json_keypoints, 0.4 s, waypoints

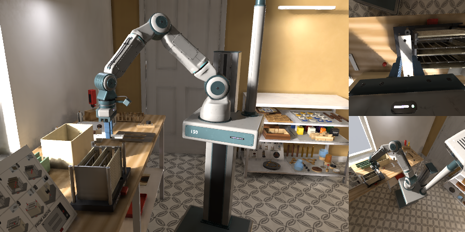R 422 -363 212, -1 0 -100, 94 35 -1, 25. Base. Camera 1325 303 623, -89 -36 -29, -38 92 1
{"arm": {"points": [422.9, -363.3, 332.0, 401.0, -371.1, 212.2, 443.0, -355.3, 211.9]}, "base": [0.0, 0.0, 0.000]}

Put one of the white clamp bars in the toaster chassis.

{"arm": {"points": [450.9, -356.1, 317.8, 433.4, -361.9, 198.0, 466.4, -350.1, 197.7]}}
